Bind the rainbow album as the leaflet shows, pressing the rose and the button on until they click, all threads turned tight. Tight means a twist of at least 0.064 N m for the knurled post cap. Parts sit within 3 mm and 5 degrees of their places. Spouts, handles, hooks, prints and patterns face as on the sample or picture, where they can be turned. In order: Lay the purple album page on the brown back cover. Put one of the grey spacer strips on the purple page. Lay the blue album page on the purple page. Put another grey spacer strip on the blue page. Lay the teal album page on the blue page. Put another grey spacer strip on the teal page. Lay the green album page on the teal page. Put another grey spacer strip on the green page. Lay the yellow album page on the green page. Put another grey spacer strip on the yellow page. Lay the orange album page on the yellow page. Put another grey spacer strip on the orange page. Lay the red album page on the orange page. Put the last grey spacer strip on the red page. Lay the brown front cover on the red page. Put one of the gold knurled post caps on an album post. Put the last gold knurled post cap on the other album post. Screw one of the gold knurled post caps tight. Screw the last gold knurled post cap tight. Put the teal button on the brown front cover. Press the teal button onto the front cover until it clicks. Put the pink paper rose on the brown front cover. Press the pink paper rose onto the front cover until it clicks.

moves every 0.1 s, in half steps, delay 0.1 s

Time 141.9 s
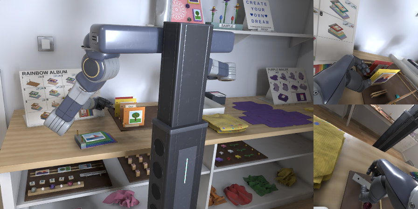C518 R547631605505600505506504400020t517522606i517571608m506544574r490541566l479540559e591558580 L438621607584543533535504406018t515469624i523437625m507436625r490460566l479461560e408600487

R502536496500500502500e492514503 L531510509
R500530498 L525506508500498498500
R500516498 L514502503
L504500500
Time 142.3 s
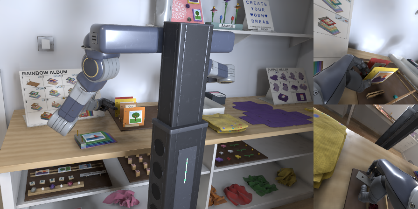C518 R548638605504600504506504400020t517522606i517571608m506544574r490541566l479540559e590560580 L444623609584542534536504407018t515469624i523437625m507436625r490460566l479461560e410601489

hold
hold
Rt500504500i500495499 Lt500496500i500504500m500505500
Rt500505500 Li500505500
Ri501495500 Lt500496500i500505500m500506500
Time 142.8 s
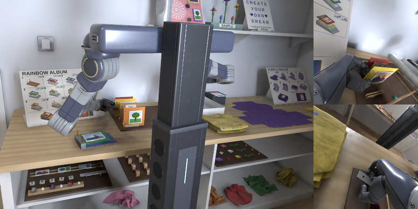C518 R548639605504600504506504400017t517524606i517569608m506544574r490541566l479540559e590560580 L444623609584542534536504407014t515468624i524439626m507439626r490460566l479461560e410601489

Rt500503500i500495500 Lt500496500i500506500m500506500
Ri500495500 Lt500496500i500506500m500506500
Rt500502500i500495500 Lt500496500i500506500m500506500
Rt500503500i500498500 Lt500496500i500505499
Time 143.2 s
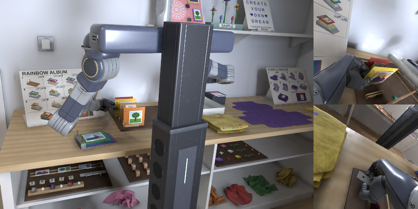C518 R548639605504600504506504400011t517528606i518563608m506544574r490541566l479540559e590560580 L444623609584542534536504407002t515463624i524446626m507446626r490460566l479461560e410601489

Rt500500499i500499499 Lt500498500m499501499
Rt501502499i501497498m500500497r500500497l500500498 Lt501494498i499504499m499504498r500500499l500500499
Lt502487495i498506498m499507496r500500497l500500497
Rt501503499i501496499m500500497l500500497 Lt502482492i497509496m499510495
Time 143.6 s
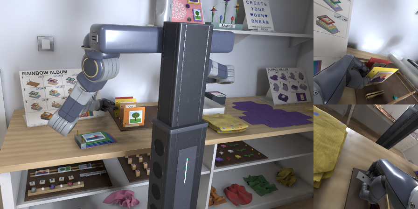C518 R548639605504600504506504400010t517528606i518562608m506544573r490541565l479540559e590560580 L444623609584542534536504407000t515462625i524448626m506447626r490460566l479461559e410601489

Rt500503499m500500497r500500497 Lt502483493r500500497
R500496498m500500497l501501498 L498496496t502483493i498509496m499510495r500500497l501499498
R498480496t499502499i500495498m500500497r499500497l501501498 L491486493l501499498
R495464492500502500500m500500497l500501498 L481476490r499500497l501499498
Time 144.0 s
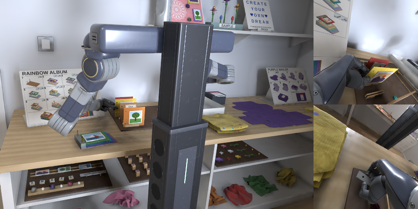C518 R548638605504600504506504400008t518530606i518562608m506544569r491541561l479540556e590560580 L444623609584542534536504407000t515460624i523448625m506448625r491460562l479460556e410601489

R486462481502510500500r500501498l500500498 L462474481r499500497l500500498
R473470466500520500500 L441476473e480490482
R457474452500530502500e515504485 L418472465r500499497l500500498e476488476
R446476441500538502500e518508478 L406470460e474486474
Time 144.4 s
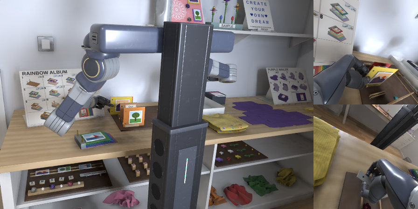C518 R544631601504600504499504400008t518530606i518562608m507544566r490541559l479540553e592558578 L436618606584542534536504407000t515460624i523449625m506449625r490460559l479460554e407600486

R435472430500546502500e520516472 L408470458e474484476
R424468421500552502500e521520466 L418472455496500498500r500499499l500499499
R418468417500556504500e517522466 L441480453488496497500
R414470417498558504500e511524471 L467488449477494494500
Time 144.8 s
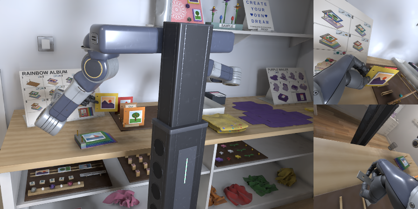C518 R528624584504600503460505408008t518530606i518562608m507544566r490542559l479540553e598562569 L414612596584542534537501407000t515460624i523449625m506449625r490459557l478459552e400595477

R412472422498558504500e504524480 L492492436467492491500t501483494r500498499
R409474426498556504500 L505496423457488488500
R401476431500554504500 L510500409446484485500
R396478439500552502500 L509502397438482482500
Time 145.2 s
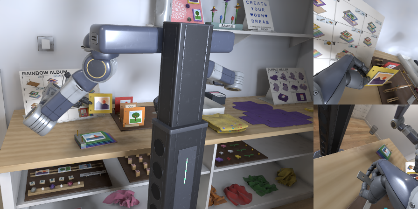C518 R508618567503600501425503434008t518530606i518562608m507544566r490542559l479540553e596568568 L413611581585545529543473414000t514460624i523449625m506449625r490457556l478458551e395590464

R393480446500550502500 L504506393434482482500e469448447
R389480450500546504500 L500508394432482482500e468444455
R391476448500542504500 L496510394432482482500e473446464
R394472443500538504500 L492512394434482480500e479452472
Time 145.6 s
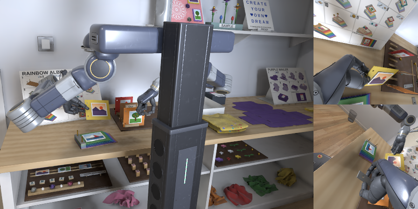C518 R484614556502600500407502465008t518530606i518562608m507544566r490542559l479540553e577576582 L413612557587545519548431446000t514460624i523449625m506449625r490457556l478458551e389579453

R400470443500534504500 L496510396434484480500e482454476
R411470444502530502500 L505506397436484482500e486460479
R427472450502524502500 L508504409444486485500e490468481
R442476459500518502500 L509504423455488486500e494474482
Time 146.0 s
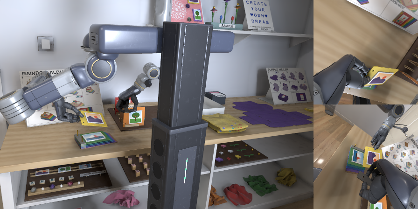C518 R462607543501600500401501488008t518530606i518562608m507544566r490542559l479540553e545583590 L413615534591540511541409493000t514460624i523449625m506449625r490457556l478458551e387571446

R457480470500514502500 L509506441463492489500
R470484477500510502500 L508512457473494492500
R485492487 L506520475486498495500
L505526489494500497500
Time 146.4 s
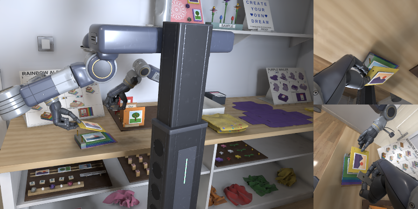C518 R453603537500600500400500497008t518530606i518562608m507544566r490542559l479540553e531582590 L414616522593536508535408517000t514460624i523449625m506449625r490457556l478458551e386569444

R502500500 L504516498
L504504500
hold
hold
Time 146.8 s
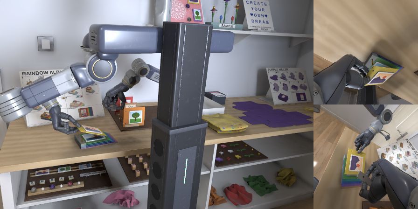C518 R453603537500600500400500497008t518530606i518562608m507544566r490542559l479540553e530582589 L414620521593535507533408520000t514460624i523449625m506449625r490457556l478458551e387570444

hold
hold
R504500502
R506500501 L504498502
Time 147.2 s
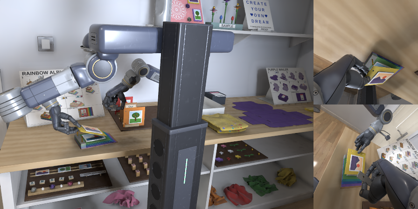C518 R453603537500600500400500497008t518530606i518562608m507544566r490542559l479540553e531582589 L414620521593535507533408520000t514460624i523449625m506449625r490457556l478458551e387570444

hold
R504500500
hold
hold
L502508500499502506500
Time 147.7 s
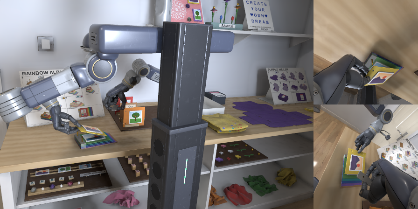C518 R453603537500600500400500497008t518530606i518562608m507544566r490542559l479540553e531583589 L414620521593535507533408520000t514460624i523449625m506449625r490457556l478458551e387570444

L504518500497504510500
L504518502497506510500
L504516502499504508500
L504510500501502506500
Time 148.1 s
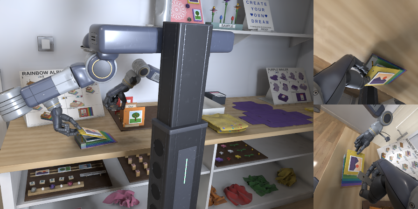C518 R453603537500600500400500497008t518530606i518562608m507544566r490542559l479540553e531583589 L414623521591540504539410520000t514460624i523449625m506449625r490457556l478458551e386570446

hold
hold
hold
L500500500498502500500
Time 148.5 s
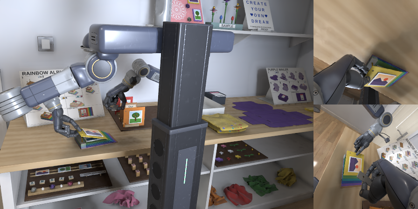C518 R453603537500600500400500497008t518530606i518562608m507544566r490542559l479540553e531583589 L415625521590543504541411519000t514460624i523449625m506448626r490457556l478458551e386570446

L500502500t501482493m500509495l500500499
L502508500500502500500
L502514500
L502516500
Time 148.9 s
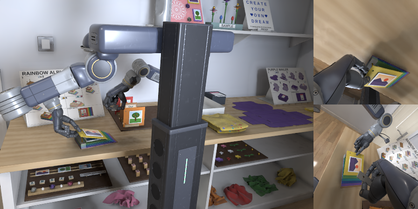C518 R453603537500600500400500497008t518530606i518562608m507544566r490542559l479540553e531583589 L414626521591542502541411520000t514460624i523449625m507448626r490457556l478458551e386570447

L502516498
L502510500
hold
hold
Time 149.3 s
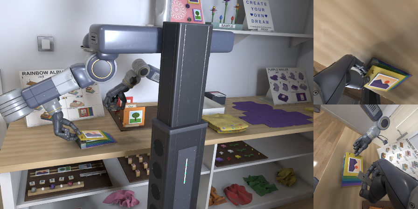C518 R453603537500600500400500497008t518530606i518562608m507544566r490542559l479540553e531583589 L414629521591542502541411519000t514460624i523449625m508448626r490457556l478458551e387572447

hold
R487508487502486502500 L504498500t501491497i499504499m499505498
R467518473506472503500 L504496500t500501500i500501500m500501500
R446524461508462503500 Lt500502500i500499500m500499500
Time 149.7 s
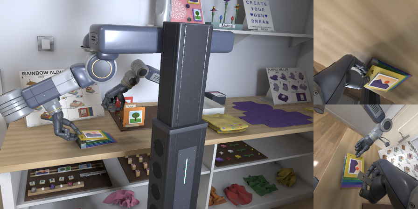C518 R449606535499600502401499487008t518530606i518562608m507544566r490542559l479540553e528582589 L414629521591542502541411519000t514460624i524448626m508447627r490457556l478458551e387572447

R429526450507456505500 L502496498t500503500i500498499m500498499
R417530445507460505500 L491496491t500503500i500496499m500496499
R411532444506470503500e413484476 L476498484t500505500i500493500m500493499r500501502l500501501e497488492
R419528449504478504500e423484473 L464496483t501503500m499495499r500504504l501502505
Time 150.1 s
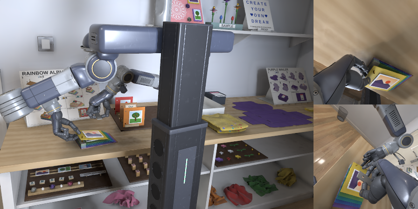C518 R431612523496600507409499459008t518530606i518562608m507544566r490542559l479540553e510579585 L412628520591542502541411519006t514465624i524444625m508443625r490457556l478459551e387571446

R434524460502484504500e443492473 L456490484m499497500r500501505l501501504
R453522470500490504500e462498477 L447480491m499500500r500501503l501502504
R468522479500494504500t499501499m500500499r499501499l500501500 L442472499r499499505l500501504
R483526490500496502500 L450474503
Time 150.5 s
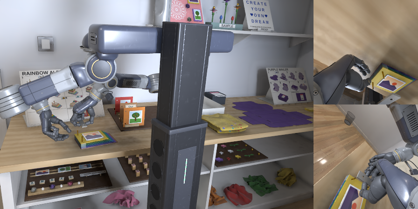C518 R419618516493599508413498451008t518530606i518562608m507544566r490542559l479541553e500578580 L399625518591542502541411519011t515466624i524440625m507440625r490459561l479461556e385566446

R494528497 L466480501l500499503
R500518498 L484490499r500500502l501500502
L496496500l501500501
hold
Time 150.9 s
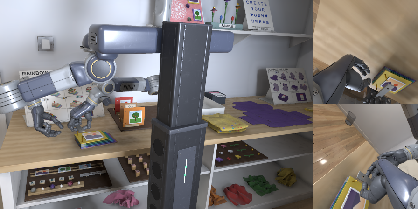C518 R418622516493599508414498450008t517530606i518562608m507544565r490542558l478541553e500580579 L394622518591542502541411519011t515466624i524440625m506440625r490459565l479461559e384565448

Lr500501501
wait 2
R506510499
R508522501500502500500
R508524501
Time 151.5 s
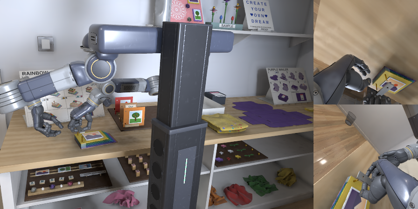C518 R418624516493599508413498450008t517530606i518562608m507544565r490542558l478541553e501580579 L394622518591542502541411519011t515466624i524440625m506440625r490460566l479461559e384565448

R506520501
R504518502
R502518500
R502518500
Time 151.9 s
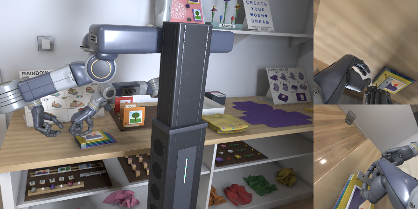C518 R419629516493599508413498451008t517530606i518562608m507544565r490542558l478541553e503583578 L394622518591542502541411519011t515466624i524440625m506440625r490460566l479461559e384565448

R504516500
hold
hold
hold
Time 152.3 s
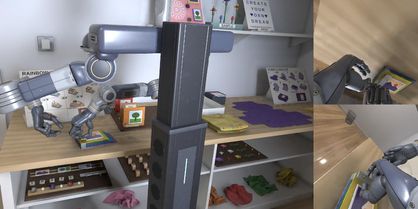C518 R419631516493599508413498451008t517530606i518562608m507544565r490542558l478541553e504584577 L394622518591542502541411519011t515466624i524440625m506440625r490460566l479461559e384565448

R502506500502500502500
R502510500504500504500
R502508498
hold
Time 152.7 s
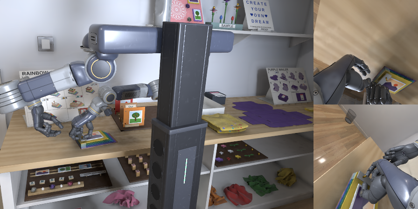C518 R419633516492599510413498451008t517530606i518562608m507544565r490542558l478541553e504585577 L394622518591542502541411519011t515466624i524440625m506440625r490460566l479461559e384565448

hold
hold
Rt500501500i501497499 Lt500503500i500497500m500497500
R504500500t500500499i500499500
Rt500498500i500501500 Li500497500m500497500
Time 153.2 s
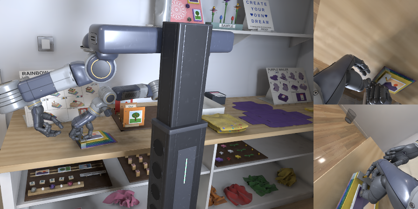C518 R419633516492599510413498451008t517530607i518562608m507544565r490542558l478541553e504585577 L394622518591542502541411519014t515468624i524439625m506439625r490460566l479461559e384565448

R502500500t500497500i500503499 L504500500502500500500
Rt499495501i499504499 L505504510512504503500
R502496500t499493501i499508500m500500502r500500502l500500501 L508510521525508506500
R504480500t499492500i499506500m500499505r500500503e493486507 L515512537537512509500
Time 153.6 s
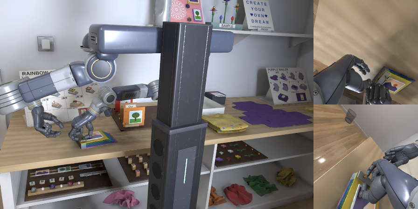C518 R419633516492599510413498451014t517526606i517566608m507544565r490542558l478541553e504585577 L395623520590543503543410512017t515469624i524437625m506437625r490460566l479461559e385567446

R504462500t500495500m500500506r500498506l501497503 L527510554549514512500
R509458505500502500500t501500500m500500506l501498504 L541500571559518513500e529544485
R517460512500506500500m500500504l500499502 L556488583566520514500e531550491
R533466527498512500500t500502500r500500502l500500502 L569478590566518514500e536556499
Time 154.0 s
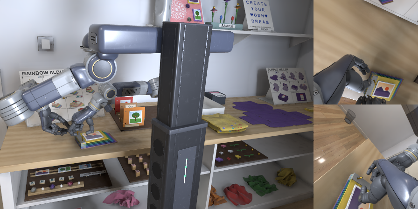C518 R420626517492599510412498452021t517521607i517571608m507543572r490541564l479539557e504582579 L401625533587548510549417472017t515469624i524437625m506437625r490460566l479461559e391577444

R548474540498518500500m500500501r500500502l500500502 L574472590566518514500e541560506
R563476552498522500500m500500501 L586474584566518514500e547564508
R572474562498526500500 L595480578566518514500e557570511
R577470569498532498500l501500501 L603486567566518514500e571572510
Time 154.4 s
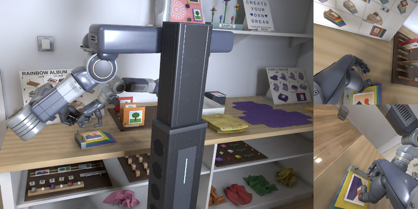C518 R431620527493599509406496465020t517522607i517571608m507543574r490540566l478539559e518585585 L419620553584549522548448430017t515469624i524437625m506437625r490460566l479461559e401591445

R581468573498534498500 L605494555563518512500e579568509
R583470577498534500500 L598500541555516511500
R584472579496536498500e605502504 L587504530547514510500
R584472581496538498500e602496499 L574508523535510507500
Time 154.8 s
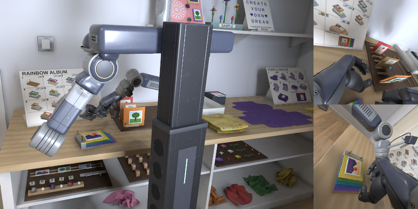C518 R449613544495600508401495491020t517522607i517571608m507543574r490540566l479539560e541586587 L440619565584544532540489409017t515469624i524437625m506437625r490460566l479461559e418603447

R580474585498540498500e602494491 L562510518523506506500
R576478587498542498500e597494483 L549510514510504503500
R574484588496544498500 L535508511
R576494587496546498500 L519504506500500500500
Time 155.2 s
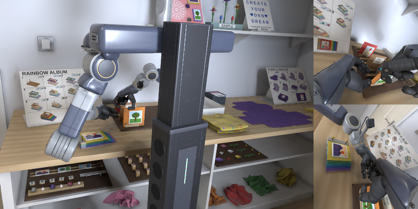C518 R467608563497600506403496522020t517522607i517571608m507543574r490540566l479539560e563586583 L453621569584542534536504407017t515469624i524437625m506437625r490460566l479461559e423607450

R578506587496550498500
R582520579496550498500e585504436
R585534569496550498500e580504426
R586542558498548500500e571504415
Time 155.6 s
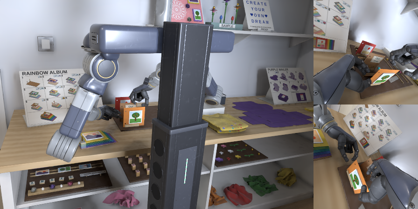C518 R482610579499600503415497553020t517522607i517571608m507543574r490540566l479539560e578587572 L454621570584542534536504407017t515469624i524437625m506437625r490460566l479461559e423607450

R581548551498546500500e559504416
R570546540498540498500 L502498498
R559542531498532498500
R542544520498522500500e527488465 L500500498
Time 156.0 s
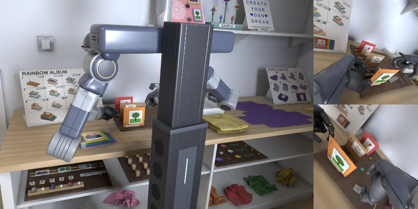C518 R500620591500600501438499579020t517522607i517571608m507543574r490540566l479539560e591587554 L454621570584542534536504407017t515469624i524437625m506437625r490460566l479461559e423607450

R529544511498514500500e523476490
R517538507500508500500e517474507
R506532501e509476515
R502518498e503486512
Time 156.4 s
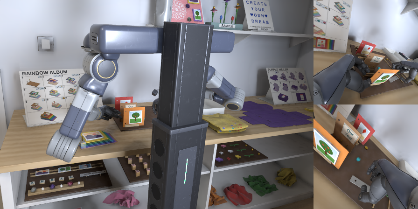C518 R507630594500600500449500586020t517522607i517571608m507543574r490540566l479539560e597582551 L454621570584542534536504407017t515469624i524437625m506437625r490460566l479461559e423607450

hold
hold
hold
hold
hold
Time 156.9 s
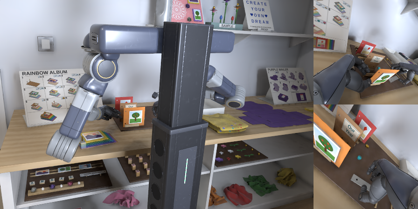C518 R507632594500600500449500586020t517522607i517571608m507543574r490540566l479539560e597582551 L454621570584542534536504407017t515469624i524437625m506437625r490460566l479461559e423607450

R498498498 L500500496
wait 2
R500498498
hold
R500502496 L502500500
R500518496500500498500e499494510 L515504507502500500500
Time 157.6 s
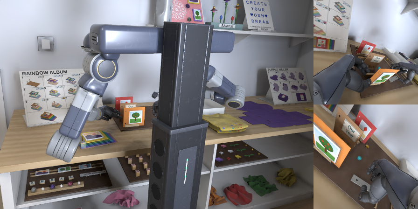C518 R507632594500600500449500586020t517522607i517571608m507543574r490540566l479539560e597582551 L454621570584542534536504407017t515469624i524437625m506437625r490460566l479461559e423607450

R502534496500502498500e500488518 L529506513502502500500
R502536496e501494508 L533508513
R502530498 L529506509
R500518498 L516502505
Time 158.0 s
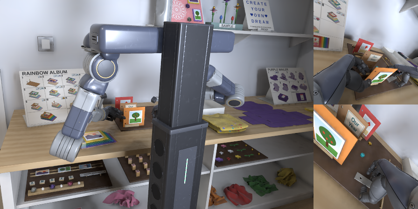C518 R507638594501600500449500586020t517522607i517571608m507543574r490540566l479539560e597581554 L460623572584542534535504407017t515469624i524437625m506437625r490460566l479461559e425608452

R500504498
hold
hold
Rt501504500i501496501 Lt500497500i500504500m500504500
Rt501505500 Lt500496500i500505500m500505500
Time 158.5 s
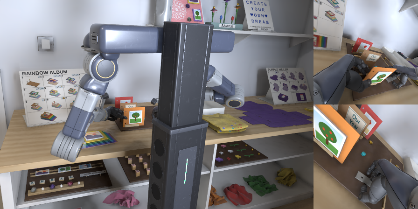C518 R507640594500600500449500586019t517523607i517571607m507543574r490540566l479539560e597581553 L461623573584542534536505407016t515469624i524438625m506437625r490460566l479461559e426608453

Ri501495501 Li500505500m500505500
Ri500495500 Lt500497500i500505500m500505500
Rt500502500i500495500 Lt500497500i500505500m500505500
Ri500495500 Lt500497500i500505500m500505500
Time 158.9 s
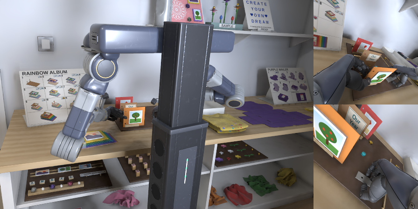C518 R507640594500600500449500586011t517528607i518564608m507543574r490540566l479539560e597581553 L461623573584542534536505407005t515464624i524444626m506444625r490460566l479461559e426608453

Rt500503499i500495500 Lt500497501i500506500m500505500
Rt500503499i500495500 Lt500497501m500504500
Rt500501499i500499499 Lt500495500m500501500
Rt500502498i500497498m500500497r500500497l500500498 Lt501493497i499504498m499503498r500500499
